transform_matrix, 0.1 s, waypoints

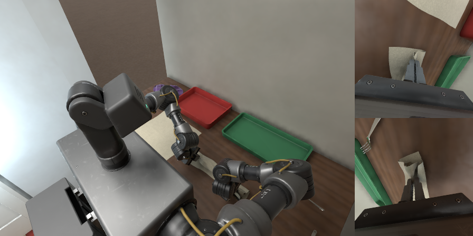R 452 -128 845, 55 0 -83, -83 -1 -55, 6. L 457 133 846, 56 1 -83, 83 1 56, 2. Base. Camera 8 -310 1755, 45 58 -68, 73 -67 -9
right matrix: 0.010 -0.832 0.554 0.452 -1.000 -0.009 0.005 -0.128 0.001 -0.554 -0.832 0.845; gripper: 0.006
left matrix: -0.012 0.830 0.557 0.457 1.000 0.007 0.010 0.133 0.005 0.557 -0.830 0.846; gripper: 0.002
base: 0.000 0.000 0.000

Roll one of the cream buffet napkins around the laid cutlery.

right matrix: 0.009 -0.835 0.551 0.448 -1.000 -0.010 0.002 -0.129 0.004 -0.551 -0.835 0.853; gripper: 0.005
left matrix: -0.013 0.830 0.557 0.449 1.000 0.007 0.013 0.133 0.007 0.558 -0.830 0.854; gripper: 0.000
